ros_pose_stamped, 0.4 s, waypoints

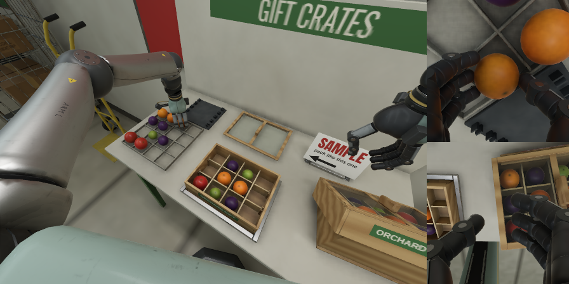R 438 -311 276, -1 0 -100, -26 -97 0, 30, tips 0 -24 144, 23 23 146, 0 23 146, -23 23 146. L 697 296 45, 6 0 -100, 92 39 6, 48, tips 0 32 145, 23 -28 146, 0 -34 147, -23 -27 146. Base. Camera 131 15 609, 63 13 -77, 20 -98 0
right_pose: {position: {x: 0.4385, y: -0.3108, z: 0.2765}, orientation: {x: 0.991, y: -0.131, z: -0.006, w: 0.000}}
right_gripper: {position: 0.0296}
right_thumb: {thumb_x: 0.0000, thumb_y: -0.0245, thumb_z: 0.1444}
right_index: {index_x: 0.0230, index_y: 0.0228, index_z: 0.1463}
right_middle: {middle_x: 0.0000, middle_y: 0.0228, middle_z: 0.1463}
right_ring: {ring_x: -0.0230, ring_y: 0.0228, ring_z: 0.1463}
left_pose: {position: {x: 0.6968, y: 0.2964, z: 0.0451}, orientation: {x: 0.551, y: 0.834, z: 0.019, w: 0.026}}
left_gripper: {position: 0.0478}
left_thumb: {thumb_x: 0.0000, thumb_y: 0.0320, thumb_z: 0.1446}
left_index: {index_x: 0.0230, index_y: -0.0278, index_z: 0.1461}
left_middle: {middle_x: 0.0000, middle_y: -0.0336, middle_z: 0.1468}
left_ring: {ring_x: -0.0230, ring_y: -0.0271, ring_z: 0.1462}
base: {forward: 0.0000, left: 0.0000, turn_left: 0.000}

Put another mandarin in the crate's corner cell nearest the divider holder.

right_pose: {position: {x: 0.4383, y: -0.3108, z: 0.2765}, orientation: {x: 0.991, y: -0.131, z: -0.006, w: 0.000}}
right_gripper: {position: 0.0299}
right_thumb: {thumb_x: 0.0000, thumb_y: -0.0249, thumb_z: 0.1445}
right_index: {index_x: 0.0230, index_y: 0.0232, index_z: 0.1464}
right_middle: {middle_x: 0.0000, middle_y: 0.0232, middle_z: 0.1464}
right_ring: {ring_x: -0.0230, ring_y: 0.0232, ring_z: 0.1464}
left_pose: {position: {x: 0.6962, y: 0.2958, z: 0.0801}, orientation: {x: 0.551, y: 0.834, z: 0.019, w: 0.026}}
left_gripper: {position: 0.0315}
left_thumb: {thumb_x: 0.0000, thumb_y: 0.0208, thumb_z: 0.1424}
left_index: {index_x: 0.0230, index_y: -0.0230, index_z: 0.1450}
left_middle: {middle_x: 0.0000, middle_y: -0.0225, middle_z: 0.1450}
left_ring: {ring_x: -0.0230, ring_y: -0.0221, ring_z: 0.1452}
